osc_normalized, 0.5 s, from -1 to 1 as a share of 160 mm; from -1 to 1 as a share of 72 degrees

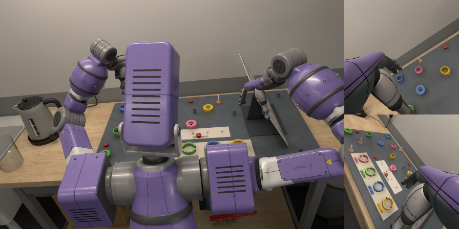R 320 -323 307, -5 -1 -100, 87 49 -5, 96, tips 15 -12 123, 24 105 124, 6 106 125, -10 40 66. L 549 155 329, 0 0 -100, -100 0 0, 96, tips 15 12 123, 23 -106 124, 6 -106 125, -10 -40 66. Base. Camera -406 -110 855, 80 8 -59, 0 -99 -12

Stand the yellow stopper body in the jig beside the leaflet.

[-0.101, 0.089, -0.160, 0.017, -0.033, 0.274, -1.00, 0.000, 0.000, 0.000, 0.000, 0.000, 0.000, 0.000, 0.000, 0.000, 0.000, 0.000, 0.000, 0.000, 0.000, 0.000, 0.000, 0.000, 0.000, -1.00, 0.000, 0.000, 0.000, 0.000, 0.000, 0.000, 0.000, 0.000, 0.000, 0.000, 0.000, 0.000, 0.000, 0.000, 0.000]
